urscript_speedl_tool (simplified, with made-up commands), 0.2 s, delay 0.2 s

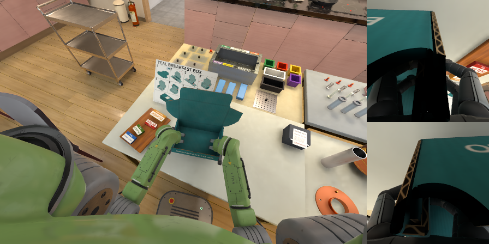R 206 762 312, 9 91 40, -98 0 22, 5, tips 18 -12 129, 18 9 128, -18 9 129, -18 -12 129. L -46 760 370, 9 90 43, -98 0 21, 5, tips 18 10 129, 18 -11 128, -18 -11 128, -18 10 130. Base. Camera 1616, 0 85 53, 100 0 0

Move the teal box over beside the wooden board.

right: speedl(in_tool([0.005, -0.007, -0.005, 0.00, 0.00, 0.00]), a=5)
right: rq_move(255)
right: set_thumb([0.000, 0.000, 0.000])
right: set_index([0.000, 0.000, 0.000])
right: set_middle([0.000, 0.000, 0.000])
right: set_ring([0.000, 0.000, 0.000])
left: speedl(in_tool([0.004, -0.007, -0.008, 0.00, 0.00, 0.00]), a=5)
left: rq_move(255)
left: set_thumb([0.000, 0.000, 0.000])
left: set_index([0.000, 0.000, 0.000])
left: set_middle([0.000, 0.000, 0.000])
left: set_ring([0.000, 0.000, 0.000])
set_base([-0.005, -0.005, 0.00])
